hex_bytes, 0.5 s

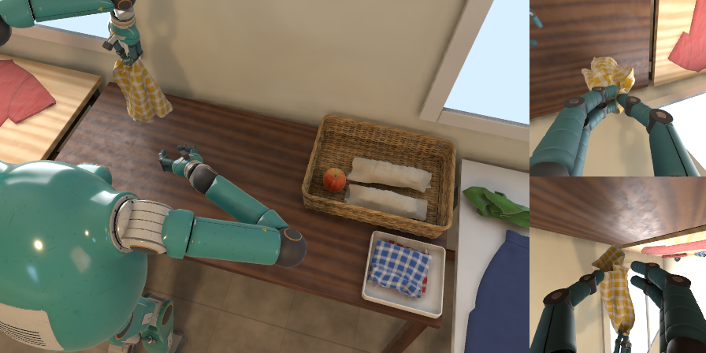R -265 1106 880, -53 41 75, -82 0 -58, 36, tips 0 -27 145, 12 26 147, -12 26 147. L -384 869 1038, -20 96 18, -85 -26 45, 0, tips 0 7 146, 12 -7 146, -12 -5 147. Base. Camera 2050, 1 81 58, 100 -2 0

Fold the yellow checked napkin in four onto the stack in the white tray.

800800800800800800B618008008008008008008008008007F78038167C48A24A1FFF800800800800800800800800800800800800
